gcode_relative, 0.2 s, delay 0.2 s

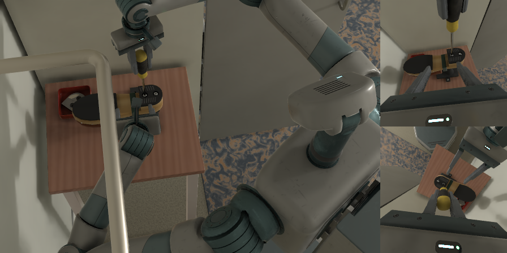R 613 40 342, 0 0 -100, 25 97 0, 31. L 576 111 218, 61 -41 -68, -56 -83 0, 84. Base. Camera -95 530 1586, 34 -33 -88, -68 -73 1

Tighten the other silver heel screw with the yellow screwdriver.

T1 G91 G1 X-0.3 Y0.1 Z-0.2 A0.2 B0.0 C-23.7 S0.0
